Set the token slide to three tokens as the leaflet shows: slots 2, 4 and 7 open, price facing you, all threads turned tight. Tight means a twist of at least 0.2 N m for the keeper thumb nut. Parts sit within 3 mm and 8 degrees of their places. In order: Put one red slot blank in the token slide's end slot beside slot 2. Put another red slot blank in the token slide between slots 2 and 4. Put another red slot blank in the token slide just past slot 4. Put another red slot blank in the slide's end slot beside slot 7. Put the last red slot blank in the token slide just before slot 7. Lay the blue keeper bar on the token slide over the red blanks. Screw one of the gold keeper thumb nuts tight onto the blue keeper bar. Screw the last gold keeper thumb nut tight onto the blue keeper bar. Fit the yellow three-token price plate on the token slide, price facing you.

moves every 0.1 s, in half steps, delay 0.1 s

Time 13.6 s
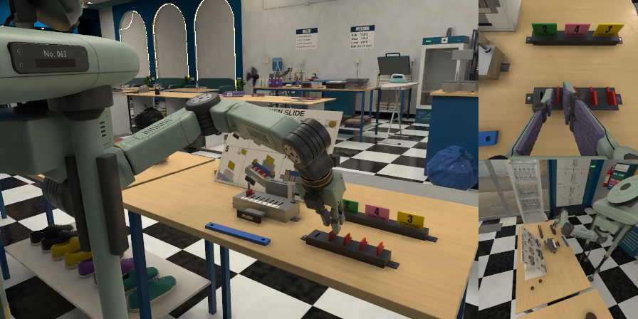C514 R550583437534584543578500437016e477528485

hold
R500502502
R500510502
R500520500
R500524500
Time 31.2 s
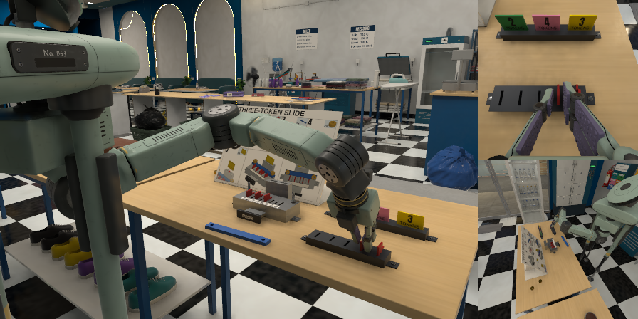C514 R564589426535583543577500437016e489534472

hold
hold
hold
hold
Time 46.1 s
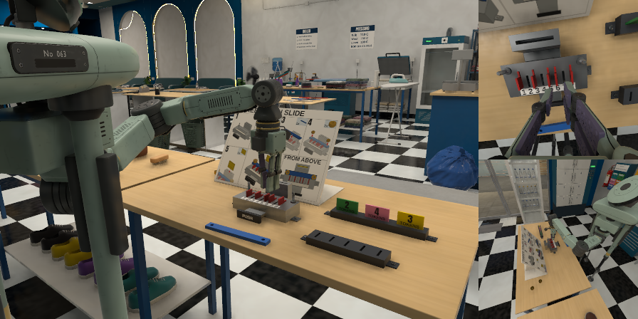C514 R517576483500600500566500425020e434534513

R477500468500538500503e486482497
R477500468500536500500e488484497
R476500466498538500503
R476500466498538502500
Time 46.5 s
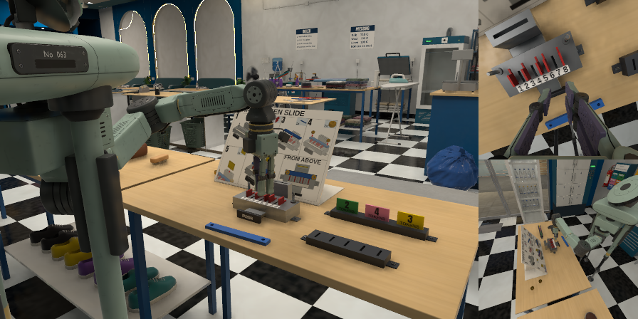C514 R512576477501600500543500410026e431531513

R476502466500538502504
R478500466500536500500
R478500466500536500503
R476500466498538500500
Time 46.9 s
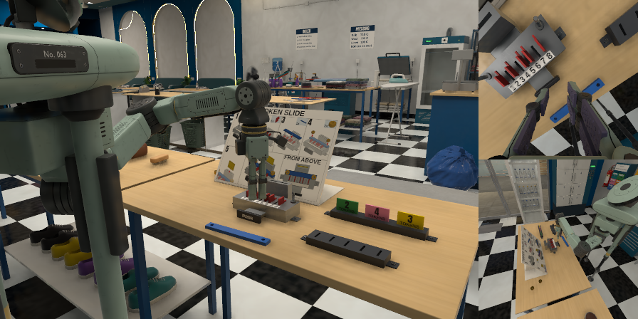C514 R507576470500600500517500401033e431533514

R476500466498538500504e496498500
R477500468500538500500e498494498
R479502470500536500504
R481506470500538502500
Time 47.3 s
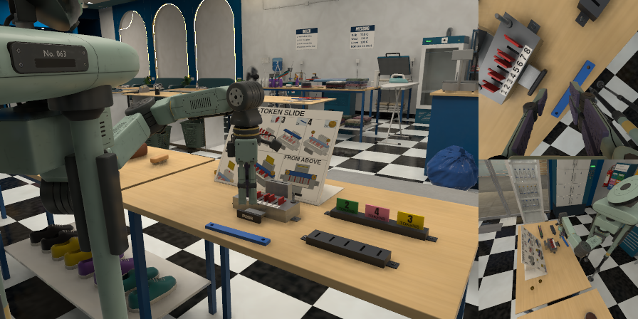C514 R502576463501600501490501401039e430533514

R481510472500538502500
R483514476500536500500e498500500
R484520478498536500500e492486497
R486536481498536500500
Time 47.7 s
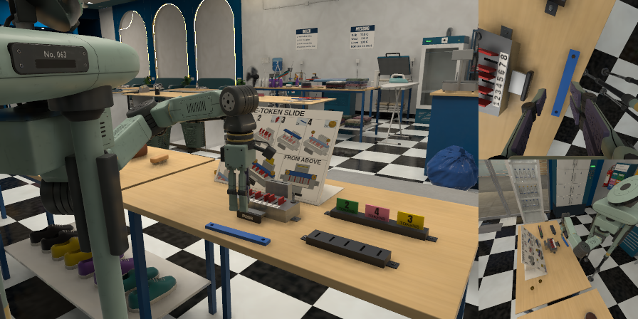C514 R499578457501600500464501407041e431534514

R488550483500532500503
R493550489500524500500
R498536496500516500500
R500520500500508500500
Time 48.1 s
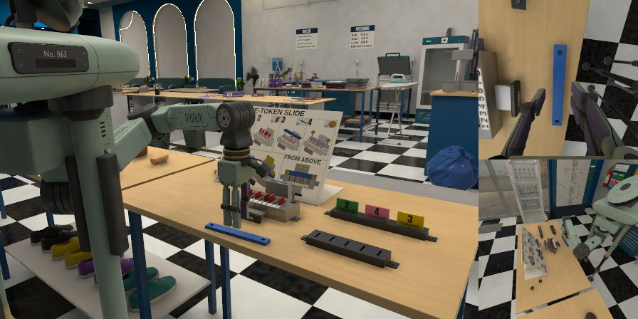C514 R497587454500600500446500416044e431537515

hold
hold
hold
R500512500500500500495
R498526500500500500491
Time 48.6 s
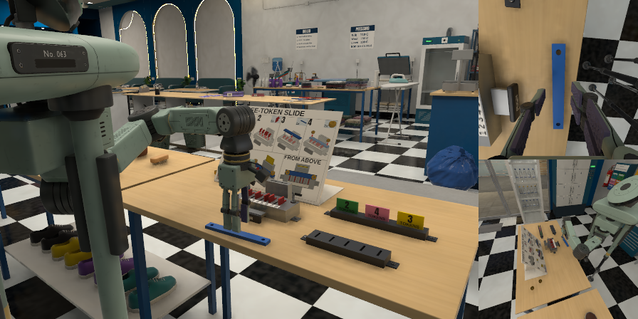C514 R497589454500600500443500418044e431538515

R498532500
R500528500
R500518500
hold
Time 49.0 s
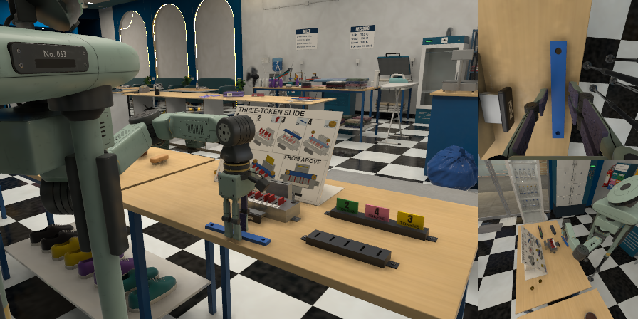C514 R496595454500600500443500418035e431541516

hold
R500500500500500500465
hold
hold
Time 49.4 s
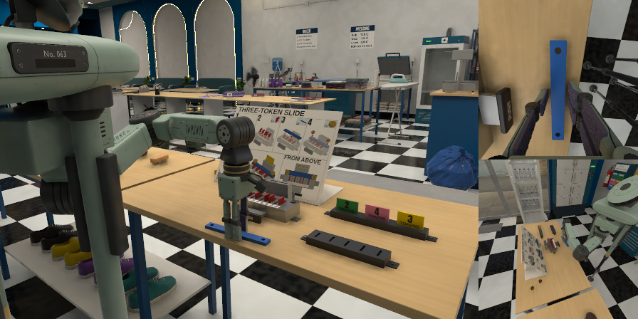C514 R496596454500600500443500418031e431541516

hold
hold
hold
hold
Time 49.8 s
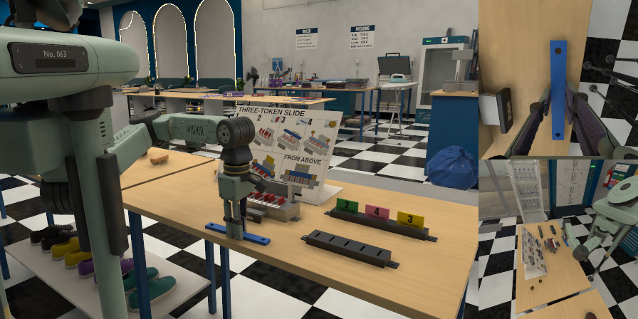C514 R496596454500600500443500418023e431541516

hold
hold
hold
R500486500
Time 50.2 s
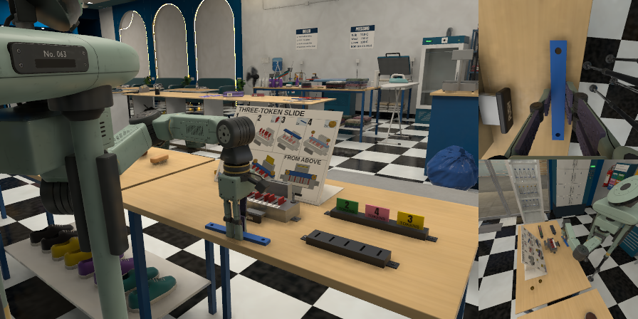C514 R496596454500600500443500418023e431541516

R500468500
R500442500
R500422502
R505416510
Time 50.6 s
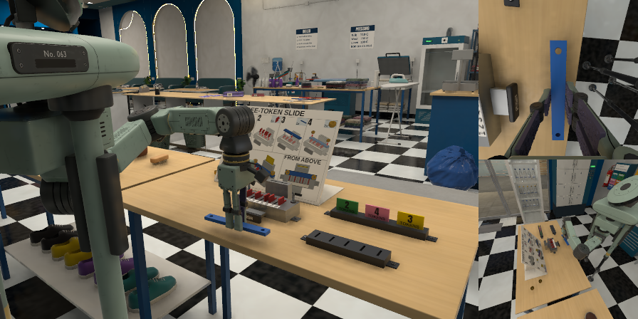C514 R496587454501600500443501418023e430538515

R508426517500496502500
R508454517498484502500
R507478513500470500500
R507490513500462500500
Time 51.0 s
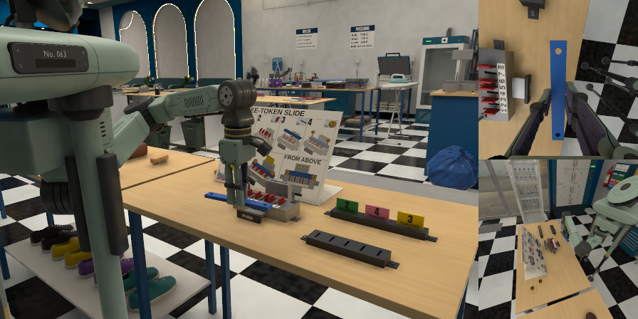C514 R498574457500600500450499414023e429531513

R507492513500462500500
R507494513500460500500e492486497
R508496515500460500500e492488497
R508496517500460500500e492488497
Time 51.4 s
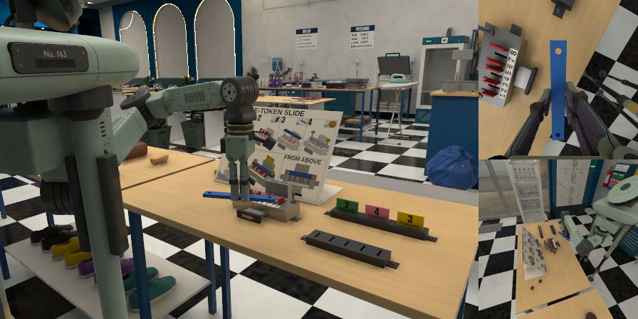C514 R499573460500600500476500403023e427527512

R508496517500462500500
R508498519502462500500
R510500519502462500500
R510500519500460498500
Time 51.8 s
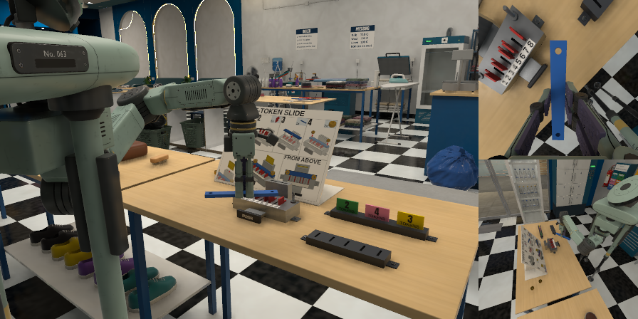C514 R501572463500600500500500400023e426524512

R510500519500460498500
R510498519500462500500
R510500519500462500500e502506502
R510500519500462500500e507524509
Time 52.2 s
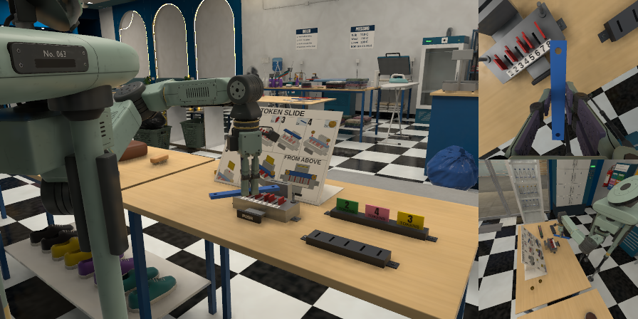C514 R503572468500600500532500405023e424521511

R510500521500462500500e505516506
R510500521500462500500
R508500519502460500500
R508500519502460500500
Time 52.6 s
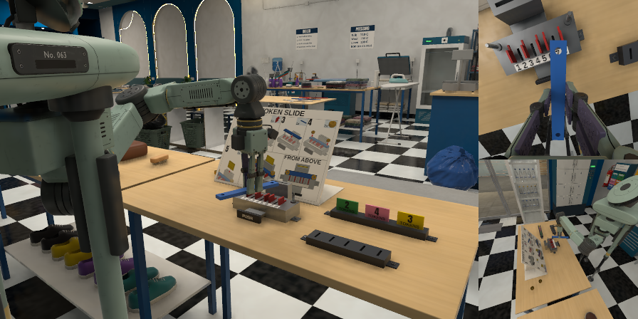C514 R505572472500600500557500418023e425523511

R510500519500462500500
R510500519500462500500e507516507
R510498519500462500500e509524509
R510500519500460500500e504510504
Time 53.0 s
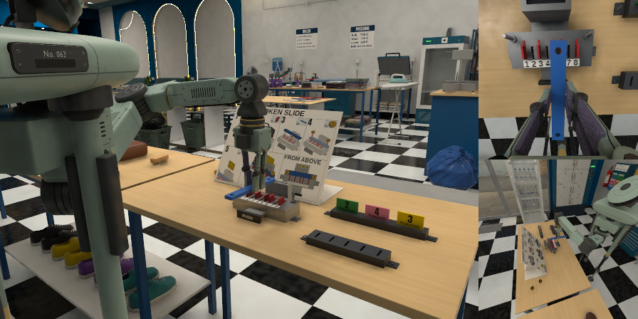C514 R507572476500600500578500437023e425522511

R510500519500462500500
R510498519500462500500
R510500521500460500500
R510500521502460500500
